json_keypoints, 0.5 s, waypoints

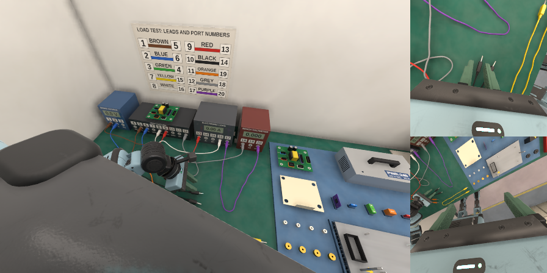R 377 -210 494, 0 0 -100, 0 -100 0, 110. L 335 200 61, 24 -44 -86, -89 -45 -2, 24. Base. Head 28 47. Camera 117 37 616, 60 31 -73, 46 -89 0
{"right": {"points": [377.0, -209.7, 613.7, 377.0, -144.9, 493.5, 377.2, -274.9, 493.8]}, "left": {"points": [306.1, 253.8, 165.1, 315.3, 190.7, 61.1, 354.5, 210.2, 61.9]}, "base": [0.0, 0.0, 0.000], "head": [0.480, 0.821]}

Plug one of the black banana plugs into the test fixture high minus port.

{"right": {"points": [377.5, -210.3, 613.5, 377.4, -145.3, 493.5, 377.4, -275.3, 493.5]}, "left": {"points": [300.7, 256.8, 160.7, 305.2, 193.4, 56.6, 345.4, 210.6, 57.0]}, "base": [-0.3, 0.3, 0.000]}
